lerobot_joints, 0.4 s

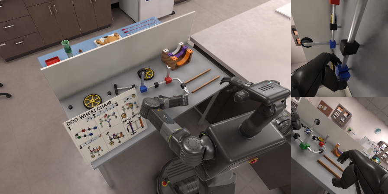R joints -17 49 19 126 67 -46 -11, 409 -320 182, 42 20 -88, 80 37 47, 56, tips 15 11 124, 23 82 125, 7 82 125, -10 40 66, -22 39 60. L joints 75 16 -111 89 33 -105 73, 476 170 54, -8 73 -68, -99 -10 0, 57, tips 15 -11 125, 24 -83 125, 6 -83 126, -10 -41 66, -22 -39 60. Torso joints 389. Base. Camera -179 521 1179, 55 -22 -81, -33 -94 3
{"right_j1.pos": -16.8, "right_j2.pos": 49.2, "right_j3.pos": 19.4, "right_j4.pos": 125.6, "right_j5.pos": 67.0, "right_j6.pos": -45.7, "right_j7.pos": -11.2, "right_grip.pos": 59, "right_thumb_x.pos": 14.8, "right_thumb_y.pos": 10.8, "right_thumb_z.pos": 123.9, "right_index_x.pos": 23.3, "right_index_y.pos": 82.0, "right_index_z.pos": 125.1, "right_middle_x.pos": 6.6, "right_middle_y.pos": 82.3, "right_middle_z.pos": 125.0, "right_ring_x.pos": -9.6, "right_ring_y.pos": 39.9, "right_ring_z.pos": 65.5, "right_little_x.pos": -21.5, "right_little_y.pos": 39.3, "right_little_z.pos": 59.8, "left_j1.pos": 75.1, "left_j2.pos": 15.6, "left_j3.pos": -111.3, "left_j4.pos": 89.2, "left_j5.pos": 32.8, "left_j6.pos": -105.0, "left_j7.pos": 73.2, "left_grip.pos": 60, "left_thumb_x.pos": 15.2, "left_thumb_y.pos": -10.5, "left_thumb_z.pos": 124.5, "left_index_x.pos": 23.8, "left_index_y.pos": -82.7, "left_index_z.pos": 125.2, "left_middle_x.pos": 6.3, "left_middle_y.pos": -82.9, "left_middle_z.pos": 125.6, "left_ring_x.pos": -10.0, "left_ring_y.pos": -40.6, "left_ring_z.pos": 65.7, "left_little_x.pos": -21.6, "left_little_y.pos": -38.7, "left_little_z.pos": 59.6, "t1.pos": 388.8, "forward.pos": 0.0, "left.pos": 0.0, "turn_left.pos": 0.0}

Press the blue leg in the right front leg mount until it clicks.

{"right_j1.pos": -16.7, "right_j2.pos": 49.2, "right_j3.pos": 19.3, "right_j4.pos": 125.6, "right_j5.pos": 66.9, "right_j6.pos": -45.7, "right_j7.pos": -11.2, "right_grip.pos": 59, "right_thumb_x.pos": 14.8, "right_thumb_y.pos": 10.5, "right_thumb_z.pos": 123.9, "right_index_x.pos": 23.3, "right_index_y.pos": 81.8, "right_index_z.pos": 125.1, "right_middle_x.pos": 6.6, "right_middle_y.pos": 82.0, "right_middle_z.pos": 125.0, "right_ring_x.pos": -9.7, "right_ring_y.pos": 40.0, "right_ring_z.pos": 65.0, "right_little_x.pos": -21.5, "right_little_y.pos": 39.5, "right_little_z.pos": 59.5, "left_j1.pos": 75.0, "left_j2.pos": 15.8, "left_j3.pos": -111.5, "left_j4.pos": 89.2, "left_j5.pos": 32.6, "left_j6.pos": -104.8, "left_j7.pos": 73.3, "left_grip.pos": 50, "left_thumb_x.pos": 15.2, "left_thumb_y.pos": -15.5, "left_thumb_z.pos": 124.5, "left_index_x.pos": 23.8, "left_index_y.pos": -77.7, "left_index_z.pos": 125.2, "left_middle_x.pos": 6.3, "left_middle_y.pos": -77.9, "left_middle_z.pos": 125.6, "left_ring_x.pos": -10.0, "left_ring_y.pos": -40.7, "left_ring_z.pos": 65.3, "left_little_x.pos": -21.4, "left_little_y.pos": -38.6, "left_little_z.pos": 59.6, "t1.pos": 388.8, "forward.pos": 0.0, "left.pos": 0.0, "turn_left.pos": 0.0}
